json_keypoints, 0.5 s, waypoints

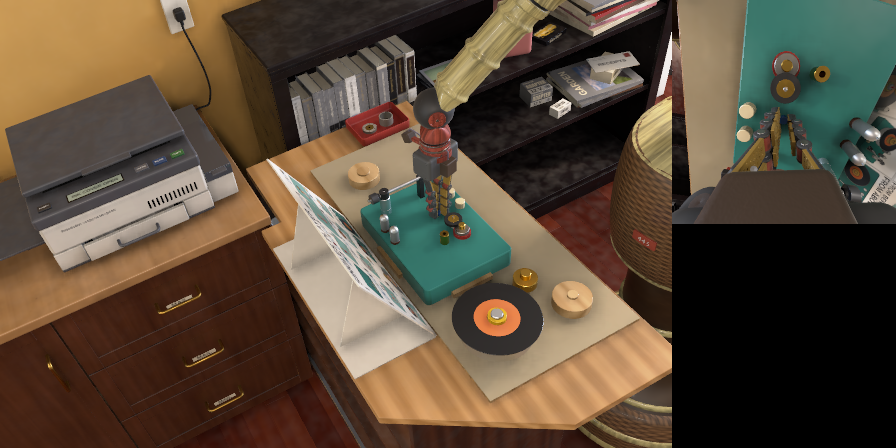R 552 -306 80, 1 0 -100, 99 11 1, 11. Camera 1277 581 1207, -33 -63 -71, -81 57 -13
{"arm": {"points": [551.1, -306.3, 200.4, 536.7, -308.1, 80.3, 567.7, -304.5, 80.6]}}

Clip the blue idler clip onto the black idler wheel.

{"arm": {"points": [550.9, -300.3, 236.7, 542.0, -301.5, 116.6, 562.0, -299.1, 116.8]}}
